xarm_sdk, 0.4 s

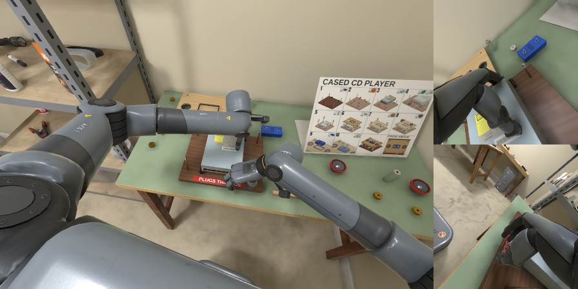R 416 47 869, 6 5 -100, -27 96 3, 36, tips 17 20 124, 26 73 125, 6 73 125, -13 40 67. L 602 105 891, -28 -5 -96, -94 -18 28, 96, tips 17 9 122, 29 -105 123, 6 -107 125, -13 -40 67. Base. Camera 118 24 1494, 57 20 -80, 34 -94 0
right.set_servo_cartesian([416.3, 47.4, 869.1, 178.4, 4.2, -164.6])
right.set_gripper_position(322)
right.move_thumb(17.3, 20.5, 123.6)
right.move_index(25.9, 73.2, 124.8)
right.move_middle(5.6, 73.4, 124.8)
right.move_ring(-13.1, 40.3, 66.8)
left.set_servo_cartesian([601.9, 104.8, 890.7, 163.6, 0.3, -79.3])
left.set_gripper_position(850)
left.move_thumb(17.4, 8.7, 121.6)
left.move_index(28.9, -104.7, 123.5)
left.move_middle(5.6, -107.1, 124.8)
left.move_ring(-13.1, -40.2, 67.3)
base.move(0.0, 0.0, 0.0)

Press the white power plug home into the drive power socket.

right.set_servo_cartesian([422.1, 47.3, 870.9, 178.4, 5.2, -165.9])
right.set_gripper_position(314)
right.move_thumb(17.3, 20.6, 123.6)
right.move_index(26.1, 73.1, 124.8)
right.move_middle(5.6, 71.3, 124.3)
right.move_ring(-13.1, 40.4, 66.6)
left.set_servo_cartesian([601.0, 103.3, 888.7, 163.5, 0.1, -79.6])
left.set_gripper_position(736)
left.move_thumb(17.4, 7.5, 122.8)
left.move_index(27.2, -91.3, 126.7)
left.move_middle(5.6, -107.1, 123.8)
left.move_ring(-13.0, -40.2, 67.1)
base.move(0.1, 0.0, 0.0)
